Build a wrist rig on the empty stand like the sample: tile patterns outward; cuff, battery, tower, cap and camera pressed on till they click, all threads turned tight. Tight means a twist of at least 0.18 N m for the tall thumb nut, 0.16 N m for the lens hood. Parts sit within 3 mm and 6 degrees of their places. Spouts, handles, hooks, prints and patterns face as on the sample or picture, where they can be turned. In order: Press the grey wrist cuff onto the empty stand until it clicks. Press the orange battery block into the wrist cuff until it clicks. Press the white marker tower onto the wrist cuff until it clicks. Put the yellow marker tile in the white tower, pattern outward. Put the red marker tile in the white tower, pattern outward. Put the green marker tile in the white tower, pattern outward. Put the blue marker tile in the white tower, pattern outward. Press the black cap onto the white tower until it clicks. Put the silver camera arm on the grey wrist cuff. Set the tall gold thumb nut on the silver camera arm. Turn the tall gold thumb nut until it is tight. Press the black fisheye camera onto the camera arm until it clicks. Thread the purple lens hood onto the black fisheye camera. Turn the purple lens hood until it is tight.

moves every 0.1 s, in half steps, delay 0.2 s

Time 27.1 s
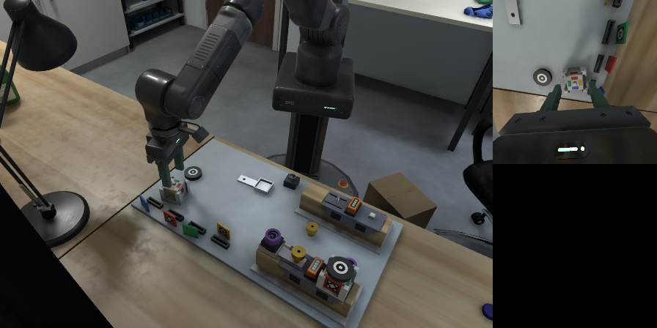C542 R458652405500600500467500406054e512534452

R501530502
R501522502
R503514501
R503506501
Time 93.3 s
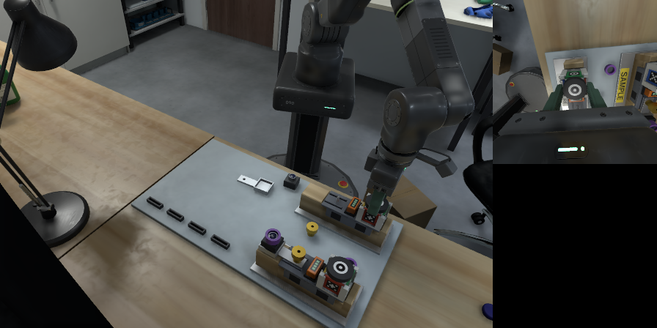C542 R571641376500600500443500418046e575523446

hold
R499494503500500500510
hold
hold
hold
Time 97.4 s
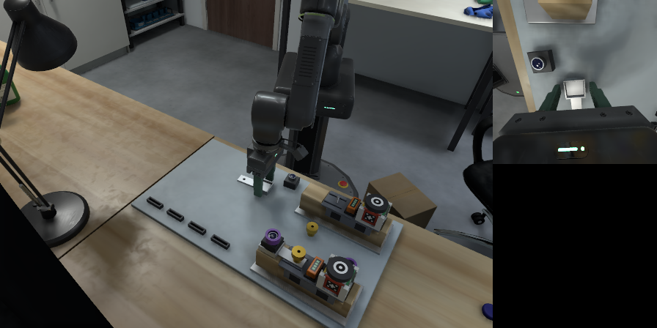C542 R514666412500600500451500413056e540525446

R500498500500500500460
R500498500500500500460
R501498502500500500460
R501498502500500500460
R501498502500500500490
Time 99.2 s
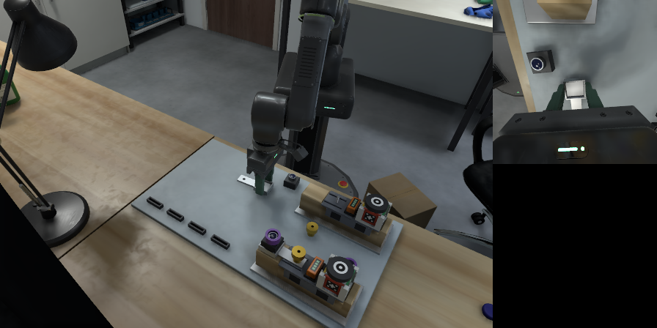C542 R514665412500600500451500413039e540524447

R502440499500508500500
R509442497500526500500
R516452492500548500500
R523468487500572500500
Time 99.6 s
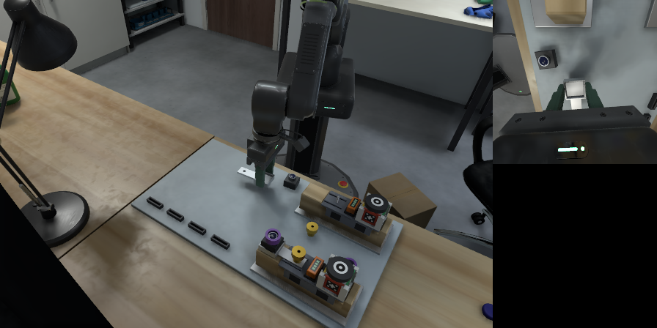C542 R514655412500600500447500415039e543517453

R529480485500590500500
R531486485500598500500
R532486482500602500500
R532488482500602500500
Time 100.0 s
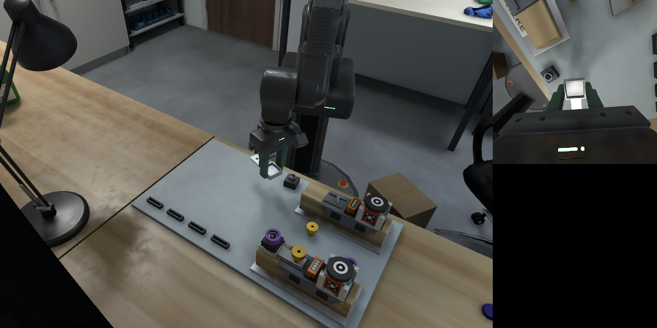C542 R519649409500600500410500457039e547515455

R532488484500602500500
R531486485500602500500
R530486483500602500500
R530486483500602500500
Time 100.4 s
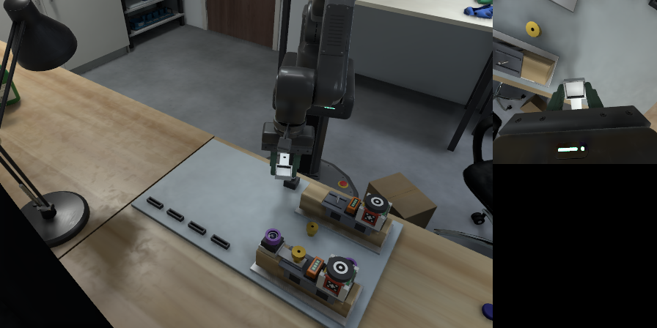C542 R526647405500600501405500532039e551514455

R531486485498602501500
R531486485498602501500
R530486483499602498500
R532488482499602498500
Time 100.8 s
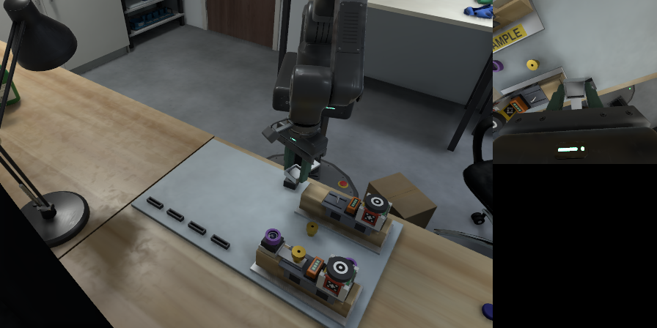C542 R533644401499600500453499588039e555514456

R530490483500600500500
R529496485500592500500
R524504489500580500500
R514510493498552501500
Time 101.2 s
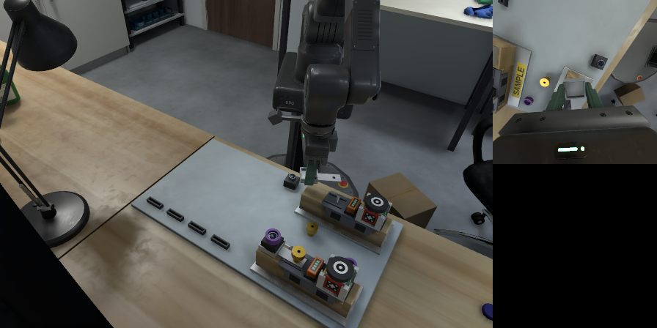C542 R538642398500600500517500599039e558514455

R508510497498526501500
R503506501500512500500
hold
hold
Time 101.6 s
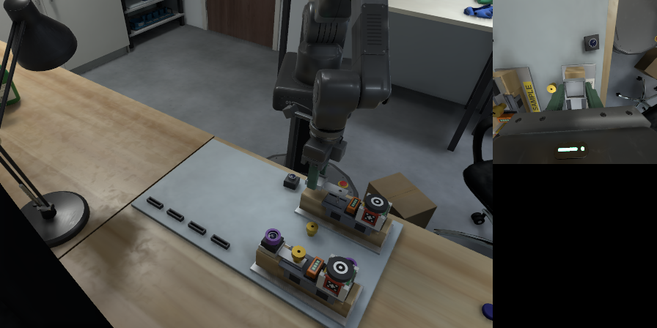C542 R542644396500600500556500583039e560515453

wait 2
R501504502
R499508503
R499510503500498500500
R498510501
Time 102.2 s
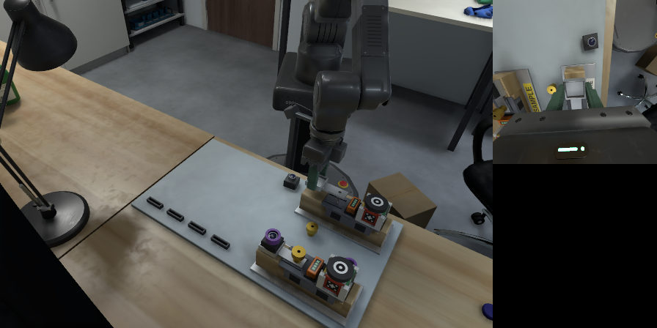C542 R542645396500600500557500582039e560516453

R499506503
R499502503
R501500502
R500502500
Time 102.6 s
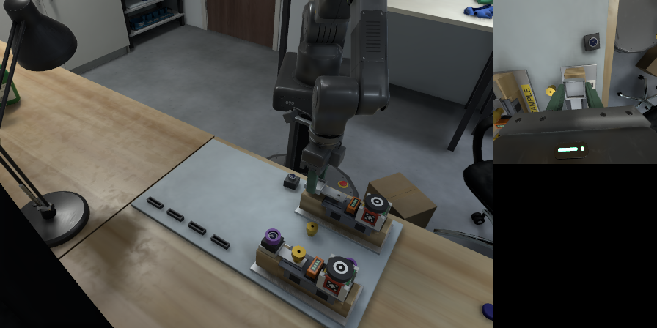C542 R542647396500600500556500583039e560517452

R501502502
hold
R501500504
R501502502
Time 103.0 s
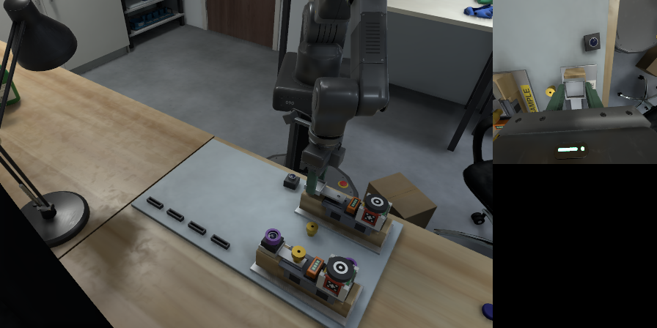C542 R542647396500600500556500583039e560517451

hold
hold
hold
R499504503
R499512503
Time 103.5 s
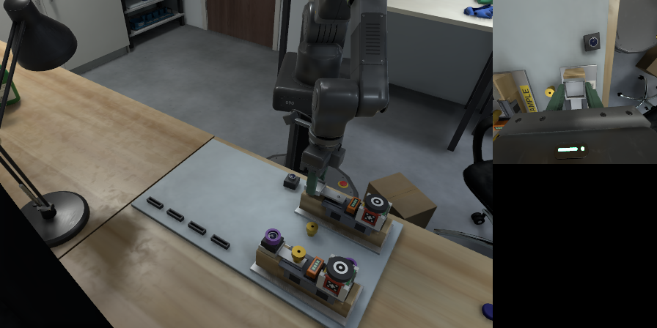C542 R542648396500600500556500583039e560517451

R500514500
R500510500500500500511
R501504502
hold
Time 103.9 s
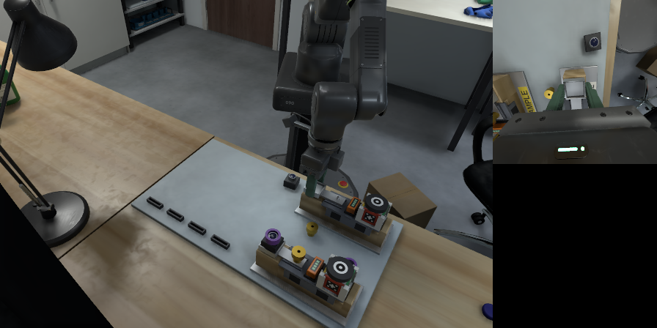C542 R542650395500600500556500583039e560519449

hold
hold
hold
hold
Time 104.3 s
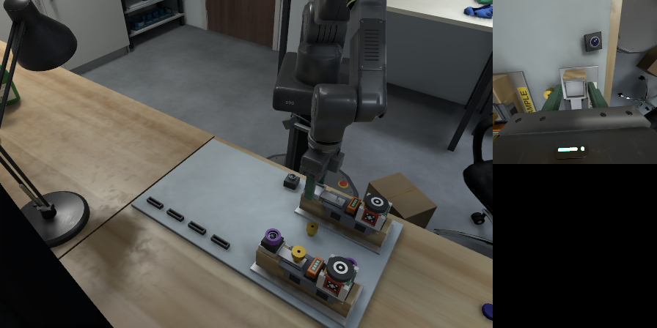C542 R542651395500600500556500583050e560519449

R499488503
R499476498500496500500
R498468482500478500500
R497466463500458500491
R493480441500432500500
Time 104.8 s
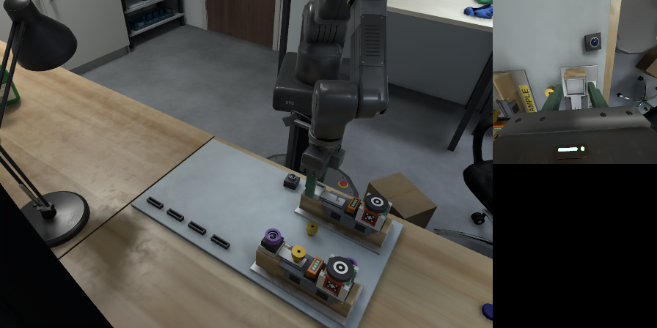C542 R542648395500600501554500584050e560518451

R492498426500416500500
R494526430500422500500
R496544448497440499500
R497544474497466499500
